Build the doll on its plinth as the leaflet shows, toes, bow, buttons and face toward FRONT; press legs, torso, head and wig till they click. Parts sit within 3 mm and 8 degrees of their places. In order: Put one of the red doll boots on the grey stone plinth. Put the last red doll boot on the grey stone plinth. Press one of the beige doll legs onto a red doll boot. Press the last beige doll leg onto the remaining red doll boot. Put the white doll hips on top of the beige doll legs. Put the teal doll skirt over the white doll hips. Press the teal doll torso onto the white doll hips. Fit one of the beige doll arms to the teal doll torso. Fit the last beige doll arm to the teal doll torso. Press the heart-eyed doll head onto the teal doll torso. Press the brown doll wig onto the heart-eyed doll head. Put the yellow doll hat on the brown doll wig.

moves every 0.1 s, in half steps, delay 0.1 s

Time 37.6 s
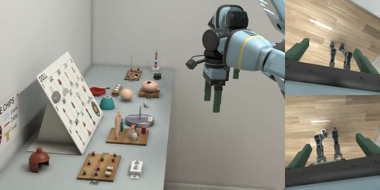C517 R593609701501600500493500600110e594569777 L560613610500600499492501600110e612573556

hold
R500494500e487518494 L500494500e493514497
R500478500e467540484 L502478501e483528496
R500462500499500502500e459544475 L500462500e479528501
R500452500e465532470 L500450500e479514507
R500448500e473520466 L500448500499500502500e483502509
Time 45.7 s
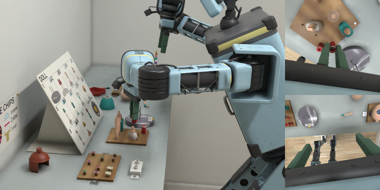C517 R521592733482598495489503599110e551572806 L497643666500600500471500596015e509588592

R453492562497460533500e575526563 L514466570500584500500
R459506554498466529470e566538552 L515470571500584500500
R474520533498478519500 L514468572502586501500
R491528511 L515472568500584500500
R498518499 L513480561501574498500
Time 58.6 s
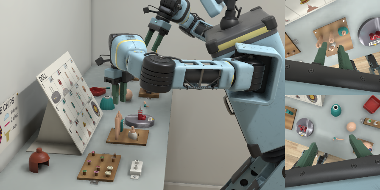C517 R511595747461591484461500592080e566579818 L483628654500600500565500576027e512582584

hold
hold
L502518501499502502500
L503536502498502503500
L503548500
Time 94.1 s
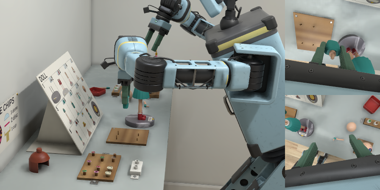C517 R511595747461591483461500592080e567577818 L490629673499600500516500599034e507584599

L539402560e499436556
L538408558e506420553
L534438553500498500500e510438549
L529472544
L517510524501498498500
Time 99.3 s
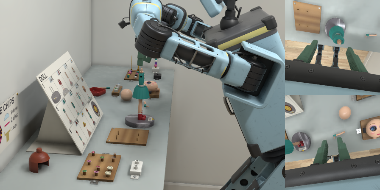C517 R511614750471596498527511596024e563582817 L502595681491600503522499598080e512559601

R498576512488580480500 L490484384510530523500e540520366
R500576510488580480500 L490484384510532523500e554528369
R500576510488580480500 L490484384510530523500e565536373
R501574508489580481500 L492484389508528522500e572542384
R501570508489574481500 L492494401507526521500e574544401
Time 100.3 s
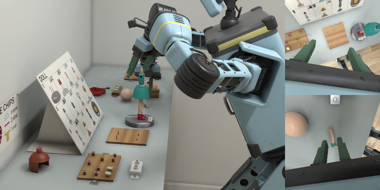C517 R510649754500600498599500511024e560595815 L498594635466591526560500580080e537575554

hold
hold
hold
hold
R498512503
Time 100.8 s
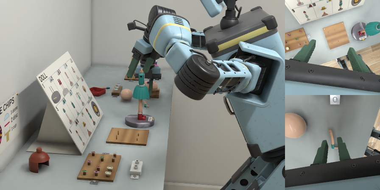C517 R511650754500600498599500511024e560595815 L498595635467591525560500580080e537575553

R495526503501502498500
R496536502
R499538502
R502534501
R500526500
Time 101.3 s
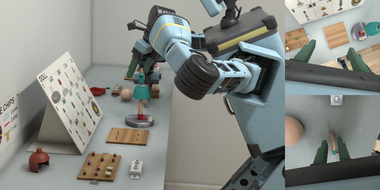C517 R510658755501600499600499510024e560598814 L498595635467591525560500580080e537575554

R500512500
R500504500
hold
R500500500500500500476
hold
hold
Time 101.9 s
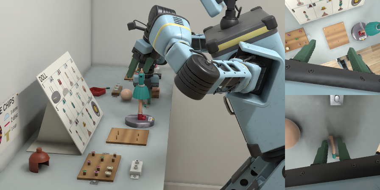C517 R510661755501600499600499510010e560600814 L498595635467591525560500580080e537575554

hold
hold
hold
R500486500 L499502517502496497460
R500468500 L500502538505492491460
R497448498493498499500 L499502568509486482460
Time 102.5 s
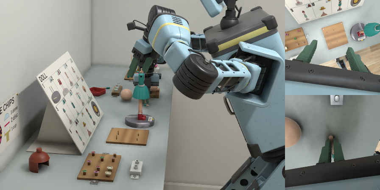C517 R510658755501600499599500510007e560599814 L498595638468591526558498581066e536575554

R492434494483494496500 L499502594514480476465
R487434487469490491500e503488502 L500504612517476470500e434482580
R482438481457486486500e505490504 L498504624519472467500e438484591
R479442478453486485500e502494501 L499502627519472467500e442492592
R476438478450486486500e498500499 L499502630519472467500e448498594
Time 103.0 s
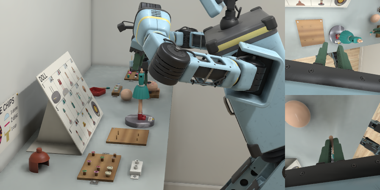C517 R507641751509596473598497519007e562595816 L498596666486593534535473589024e519572574

R479440478450484486500e489506494 L497502628519472467500e456504593
R481440479452484487500 L499500627521474468500e464506589
R481436479452486487500 L497500628521472468500
R481438482454486487500 L496498627521472468500
R484450485462488490500 L496500630522472466500
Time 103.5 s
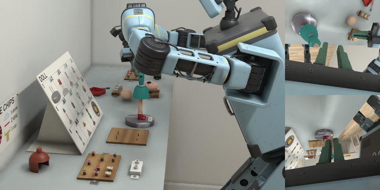C517 R501624746526571434594498534007e558596813 L498596702504587549499451587024e508572600

R490464490473492492500 L495500624521472468500
R497482495485496496500 L495506609517476472500
L495514586515482478500
R500500500 L497526549509488489500
L496532517505494497500
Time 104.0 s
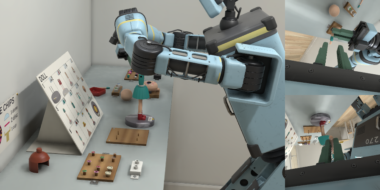C517 R499617744532557425592501540007e554599810 L498599731514576563467444576024e505578623

L499520502
hold
hold
hold
L501512508499504504500
L502524520499506507500
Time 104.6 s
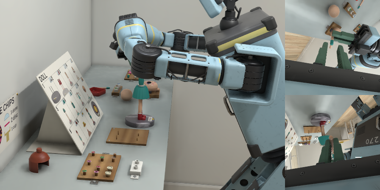C517 R499617744532558425592501539007e554599810 L498602732513575564466443574024e505581624

L506534528501506506500e501508521
L506536531502504504500
L504532527500502503500
L503524518
L501512508
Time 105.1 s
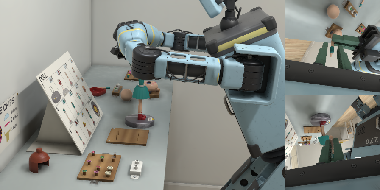C517 R499617744532558425592501539007e554599810 L499610739513576564472441576024e505584630

hold
hold
L500500500500500500476
hold
hold
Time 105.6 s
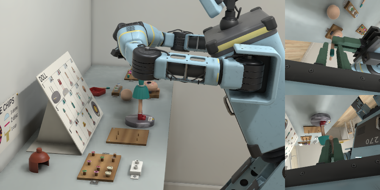C517 R499617744532558425592501539007e554599810 L499612740513576564472441576015e505585631

R500500500
hold
hold
R500500500500500500515
hold
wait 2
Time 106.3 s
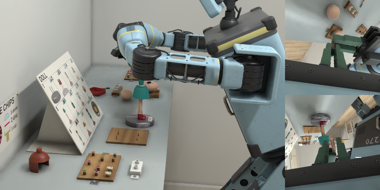C517 R499617744532558425592501539022e554599810 L499612740513576564472441576009e505585631

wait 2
R494492511
R488480524
R487464533
R487454536502498501540 L500496500
R498462522508488509540 L500484500
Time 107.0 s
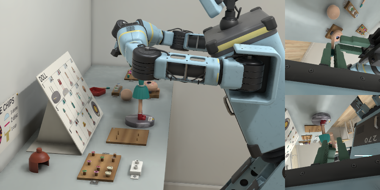C517 R497613749532557425592501539022e553597810 L499612740513576564472441576009e505585631

R516476502515476520540 L500466497500498500500
R527490496520466526540 L500444487496494499500
R528500497522464530528e500476500 L500426474493488497500
R528502497523464532500 L500426452485476493500
R528502497523462532500 L502438427478466490500
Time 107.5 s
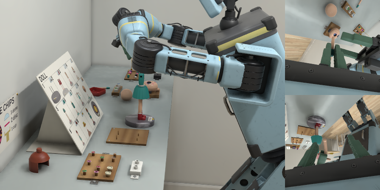C517 R501607751535574442579510560080e551590809 L499600737510578562467444576009e506577630

R525502494523462532500e503470502 L500462413474458487500
R524500496523462532500e505466504 L501482409474456487500
R524500499522464530500e507466503 L504496406472454488500
R524498496522464530500e509462502 L502502404470454486500
R522498495522462530500e509470505 L504502406472454488500
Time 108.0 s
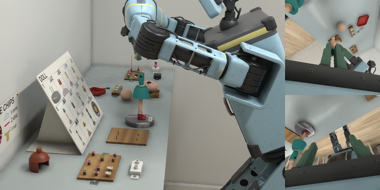C517 R509607750523594476545512588080e553580810 L499591711497591541430468564009e510559613

R521504496522462530500e510472503 L504506406472454488500e517474457
R521508496522466530500e513472506 L505508404470454486500e518470461
R517510495519470528500e512478504 L506506410472456488500e517470465
R512530497512480514500e505504504 L506530418473458486500e512490466
R503530500e502510501 L505540433476462488500
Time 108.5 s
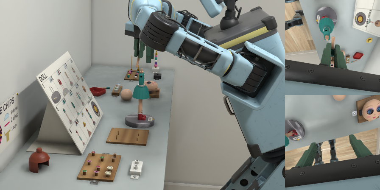C517 R514609748502600498515501599080e555575811 L500593688495598517408489537009e513554604

R500520500 L505554455481470492500
R500506500500500500500 L506558477488480496500
L505562494493488497500
L505560504496494499500
L503552510
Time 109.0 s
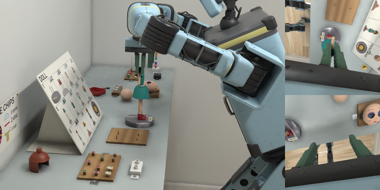C517 R514613748500600500512500599080e556577811 L501607677500600501401499513009e513556601

L501536511500500500500
L501520506
hold
hold
hold
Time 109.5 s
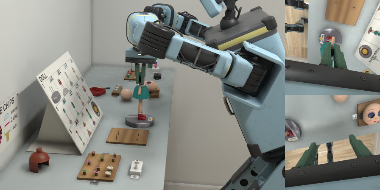C517 R514613748500600500512500599080e556576811 L502615679500600500401500512009e511560602

L501498506
L503498512
L503498515
L502498514498500499500
L500500513
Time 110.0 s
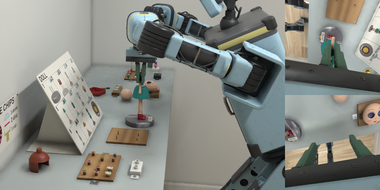C517 R514613748500600500512500599080e556576811 L502615681500600500401500512009e511560604

L501500511
L501500506
hold
L500500500
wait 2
L500500503
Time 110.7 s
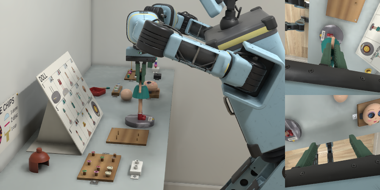C517 R514613748500600500512500599080e556576811 L502615683500600499401500512009e510560607

L501500508
hold
L500500503
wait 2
L500500503
hold
